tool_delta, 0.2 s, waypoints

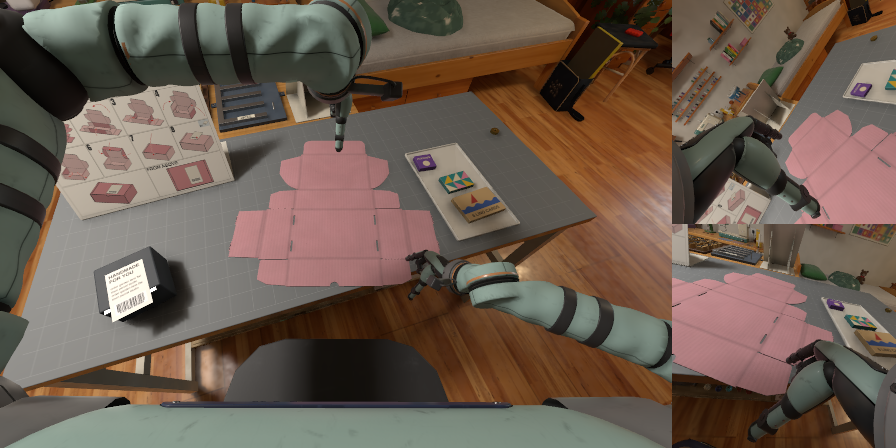R 169 586 239, -49 87 -8, 11 15 98, 61, tips 13 -11 103, 13 89 104, 5 36 63. L 5 313 411, 0 100 0, 0 0 -100, 61, tips 13 11 103, 13 -89 104, 5 -37 63. Base. Head 0 55. Camera 627, 0 84 54, 100 0 0

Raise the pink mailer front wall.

R564496530495498491501t500500500i500500500m500500500 L500500500500500500499t500500500i500500500m500500500
